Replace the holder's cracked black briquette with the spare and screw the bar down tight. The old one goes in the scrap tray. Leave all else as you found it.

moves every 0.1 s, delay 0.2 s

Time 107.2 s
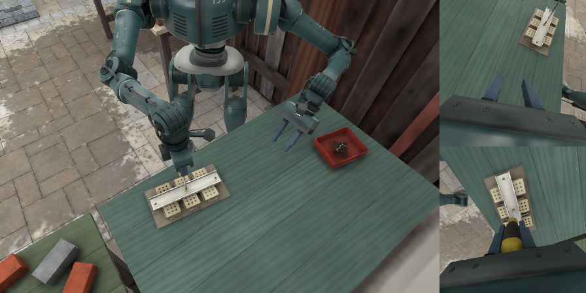C554 R475670355500600500555500417028e429631412 L550678380450576459437500578041e615653465

R499500499500441500500
R500499499500440500500e498491498
R500500499500441500500
R500500499500441500500
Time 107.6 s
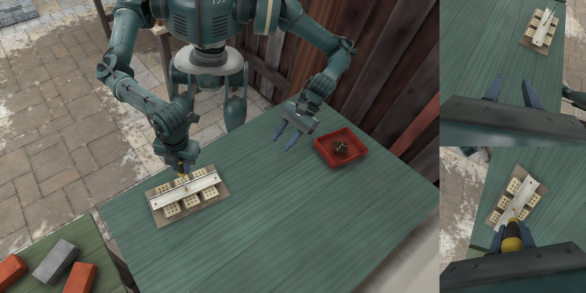C554 R475670355500600500598500478028e429629412 L550678380450576459437500578041e615653465

R500500499501441499500
R500500498501441500500
R501500499500441500500
R502499500500441500500e498492500
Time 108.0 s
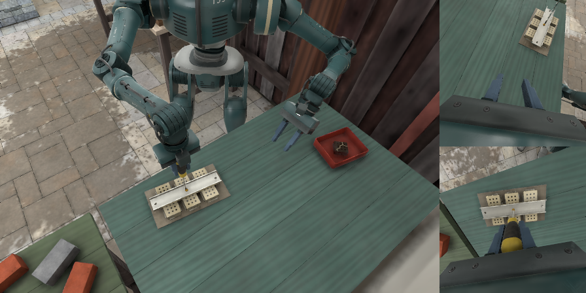C554 R475670354500600501573499569028e428626411 L550678380450576459437500578041e615652465

R501499500500441499500
R501499499500440499500
R501500500500441500500
R501500500500442500500
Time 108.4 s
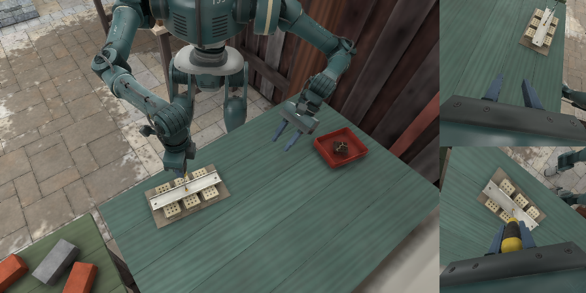C554 R476670354500600500505500600028e428624411 L550678380450576459437500578041e615653465

R501500501500441499500
R501500501500444499500
R500504500500465500500
R500506500
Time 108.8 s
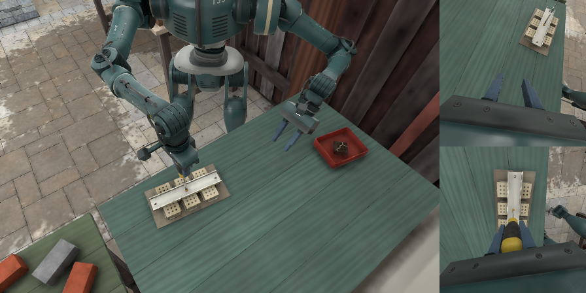C554 R476670354500600501427500568028e428624411 L550678380450576459437500578041e615653465

R500505500
R500504500
hold
hold
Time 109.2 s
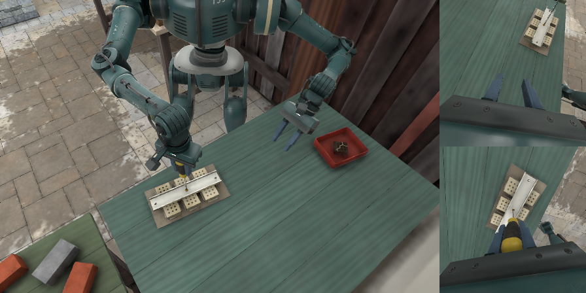C554 R476671354500600501410500543028e428624411 L550678380450576459437500578041e615653465

R499504499500524500500e499500500
R499504499500548500500e499500500
R499504499500559500500
R499504499499561500500
R499504499500561501500
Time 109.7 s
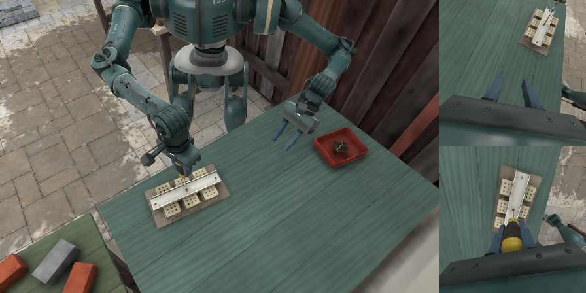C554 R476671354500600501428500569028e428623411 L550678380450576459437500578041e615652465

R498504499500560500500
R498504500500561500500
R498504501499560501500e497505501
R499504501500561501500e499505501
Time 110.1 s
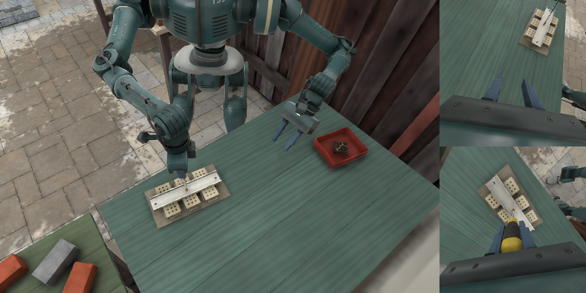C554 R476671354500600501507499600028e429625411 L550678380450576459437500578041e615652465

R499504500500561501500e500504501
R499504501500561500500
R499504501500560500500
R499504501500560500500
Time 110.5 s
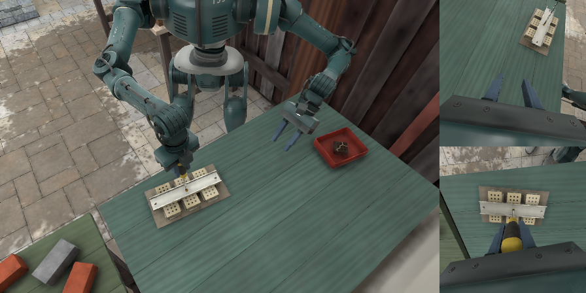C554 R475671354500600500581500559028e428627411 L550678380450576459437500578041e615653465

R500504501501561501500
R500504501501560501500
R500504502500561500500e501506500
R500504502500560500500
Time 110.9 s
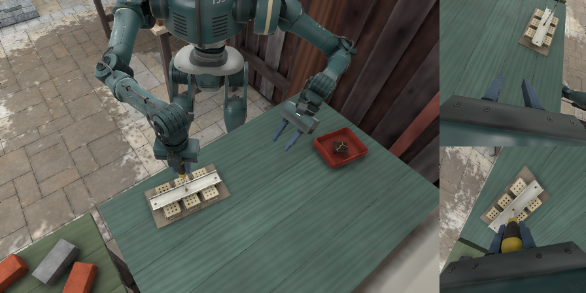C554 R475671354500600500594500466028e430630412 L550678380450576459437500578041e615652465

R501504501500560500500
R502504501501561500500
R501504500501560500500
R501504500500560500500
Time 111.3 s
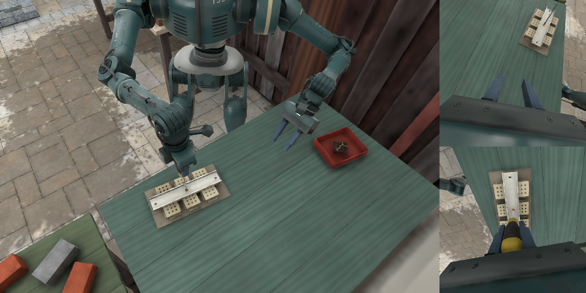C554 R475671355500600500535500406028e431633412 L550678380450576459437500578041e615652465

R501503500500557500500e504506501
R501500500500537500500
R500496500500511499500
R500496500500479499500
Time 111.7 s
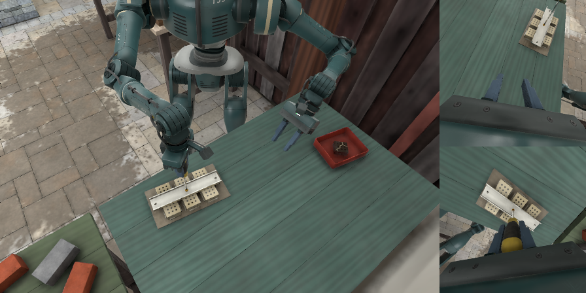C554 R476672355499600500463500407028e432635413 L550678380450576459437500578041e615653465

R499497501500455499500
R499499501500444500500
R499500500500442500500
R499500500501441500500e496490498
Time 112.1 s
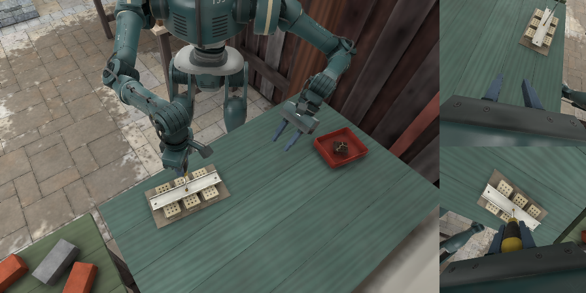C554 R476670355500600500494500400028e431633413 L550678380450576459437500578041e615653465

R498500499501441500500
R498499499500441500500
R499500499500441499500
R500500499500440499500
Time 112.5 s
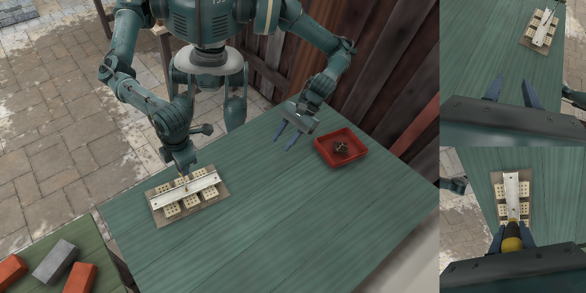C554 R475671355500600501572501430028e429630412 L550678380450576459437500578041e615652465

R500500499500441500500
R500500499500441500500e498492499
R500500499500441500500
R500499499500441500500
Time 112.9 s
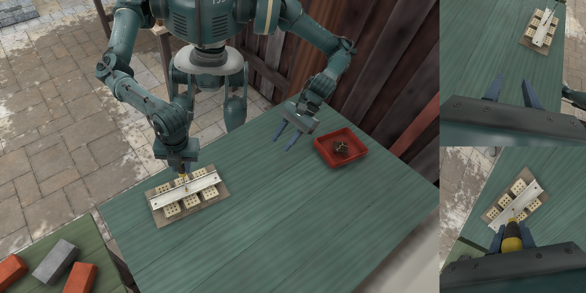C554 R475671354500600500599500510028e428628412 L550678380450576459437500578041e615652465

R500500499500441500500
R501500499500441500500
R501500499500441500500
R501499500500441500500e500493498
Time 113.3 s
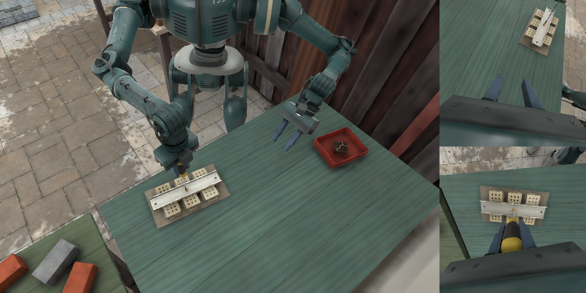C554 R475671354500600500556500583028e428626411 L550678380450576459437500578041e615652465

R501499500500441499500
R501500500501441499500
R501500500500441500500
R501500500500442500500
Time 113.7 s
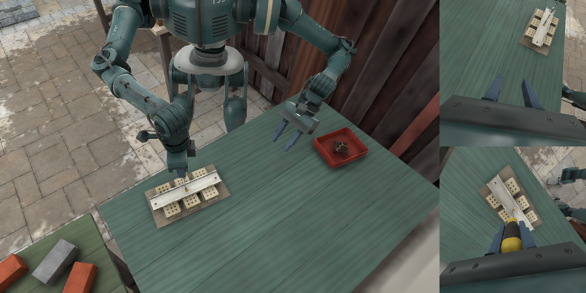C554 R475670354500600500484500599028e428624411 L550678380450576459437500578041e615653465

R501500501500445500500e498494500
R501503501500465500500
R500506500500486500500
R500506500
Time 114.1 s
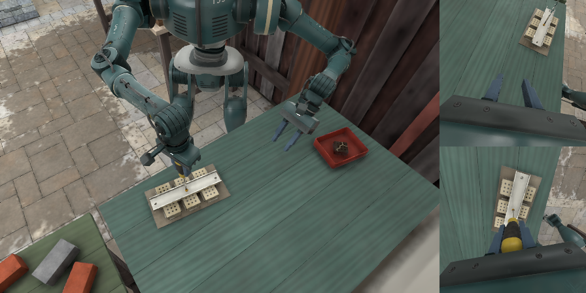C554 R476671354500600500415500553028e428623411 L550678380450576459437500578041e615652465

hold
hold
R499504499500525500500
R499504499500549500500
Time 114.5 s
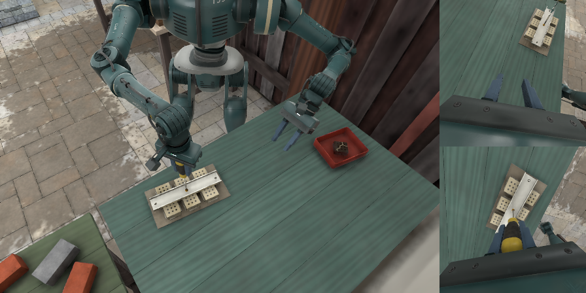C554 R476671354500600501409499542028e428623411 L550678380450576459437500578041e615652465

R499504499499559500500
R499504500499560501500
R499504499500561500500
R498504499500560500500e499505501
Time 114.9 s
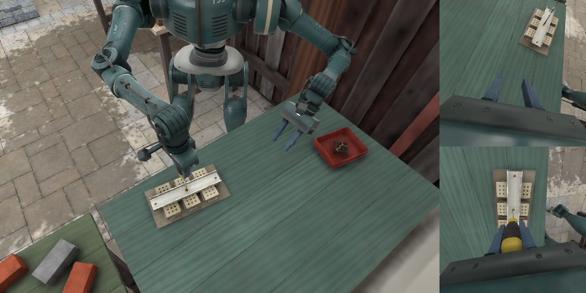C554 R476671354500600500445500583028e428624411 L550678380450576459437500578041e615652465

R498504500500560500500e498503500
R499504500500560501500
R499504501500560501500
R499504501500561501500
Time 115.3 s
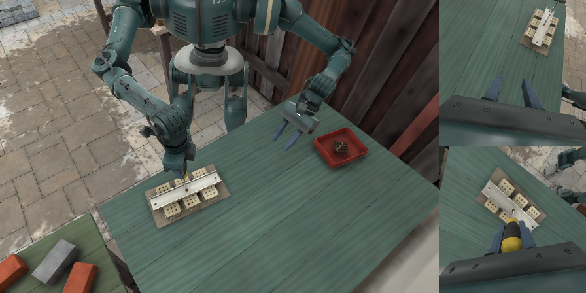C554 R475672354500600500529499596028e428626411 L550678380450576459437500578041e615652465

R499504501500561500500
R499504501500561500500
R500504501500561501500e500504501
R500504501500561501500
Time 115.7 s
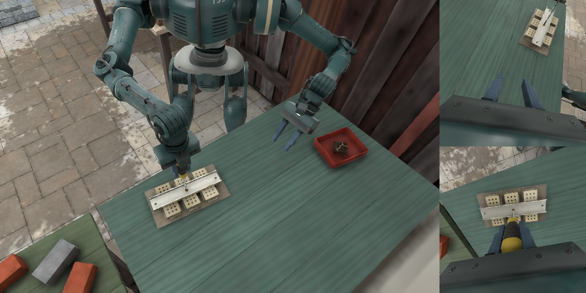C554 R475672354500600500591500541028e428628412 L550678380450576459437500578041e615652465

R500504501500561500500
R500504501500560500500
R501504501500560500500
R501504501500561500500
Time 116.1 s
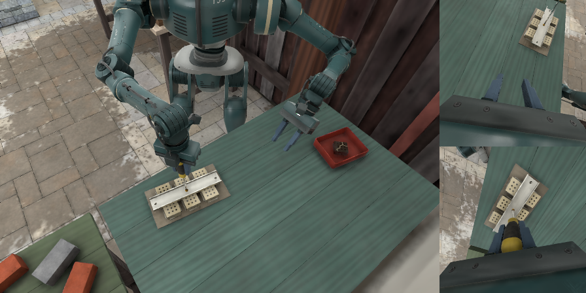C554 R475672355500600500585500447028e429631412 L550678380450576459437500578041e615653465

R501504501501560500500
R501504500501560500500e504506502
R502504500500560500500e504505501
R502503500500556500500
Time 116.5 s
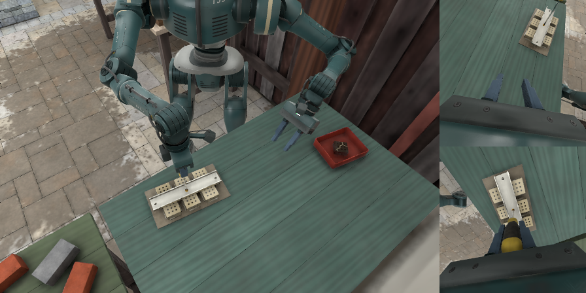C554 R475672355500600500524500403028e431633413 L550678380450576459437500578041e615652465

R501500500500536500500
R500496500500511499500
R500496501500479499500
R499497501500455499500
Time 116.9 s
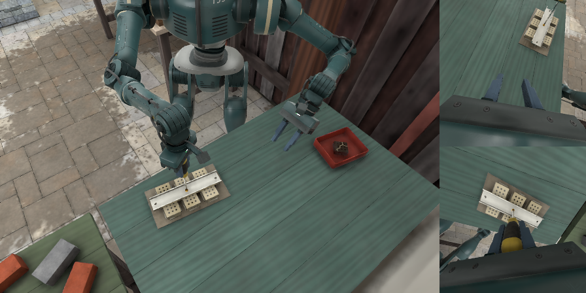C554 R476672355499600500453500412028e433635413 L550678380450576459437500578041e615652465

R499499500500443500500
R499499500500441500500
R499500500501441500500e496491498
R498500500501441500500
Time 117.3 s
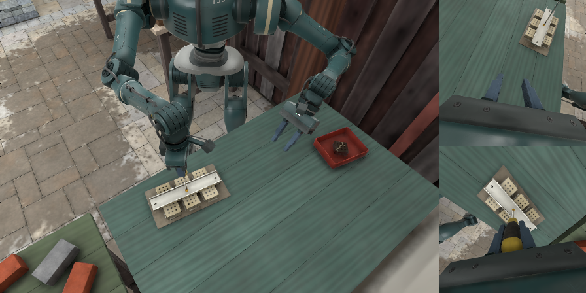C554 R476671355500600500515500401028e431633412 L550678380450576459437500578041e615652465

R498500499500441500500
R499500499500440499500
R499499499500440499500
R500499499500441500500e497491499
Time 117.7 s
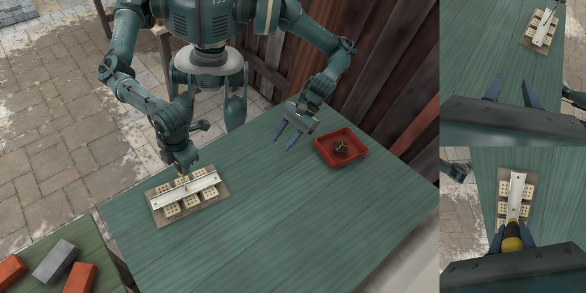C554 R475671355500600500585500447028e429630412 L550678380450576459437500578041e615653465

R500500499500441500500
R500500499500441500500
R500500499500441500500
R500500499500440500500
